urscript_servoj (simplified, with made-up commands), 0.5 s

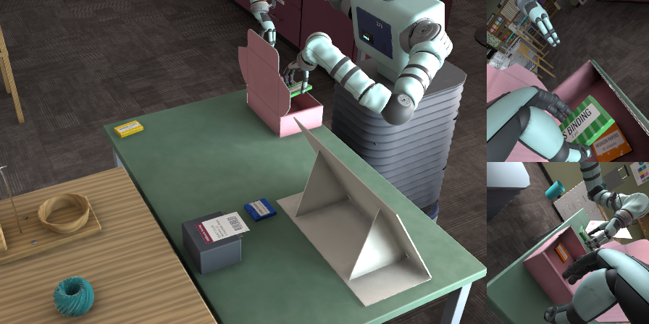R joints 66 93 -44 125 137 -62 -33, 438 -204 954, 21 6 -98, 1 100 7, 45, tips 13 11 104, 18 68 105, 4 68 106. L joints 71 49 -37 113 -122 94 143, 473 63 934, 0 1 -100, -20 98 1, 42, tips 13 -12 104, 18 -66 105, 3 -67 105. Torso joints 163. Base. Camera 1421 1503 1901, -37 -71 -59, -88 47 0
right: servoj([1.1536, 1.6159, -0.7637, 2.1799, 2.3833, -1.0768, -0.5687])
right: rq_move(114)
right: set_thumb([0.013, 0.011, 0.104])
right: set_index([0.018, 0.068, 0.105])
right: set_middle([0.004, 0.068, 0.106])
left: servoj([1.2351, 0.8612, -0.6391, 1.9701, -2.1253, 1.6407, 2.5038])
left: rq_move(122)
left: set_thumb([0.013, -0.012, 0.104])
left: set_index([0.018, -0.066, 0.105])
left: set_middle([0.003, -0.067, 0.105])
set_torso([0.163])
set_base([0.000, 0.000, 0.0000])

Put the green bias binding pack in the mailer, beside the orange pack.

right: servoj([1.1543, 1.6153, -0.7634, 2.1812, 2.3823, -1.0756, -0.5670])
right: rq_move(112)
right: set_thumb([0.013, 0.010, 0.104])
right: set_middle([0.004, 0.068, 0.105])
left: servoj([1.3194, 0.5744, -0.8208, 1.7457, -2.1694, 1.5498, 2.3828])
left: rq_move(167)
left: set_thumb([0.014, -0.033, 0.100])
left: set_index([0.018, -0.051, 0.102])
left: set_middle([0.003, -0.059, 0.103])
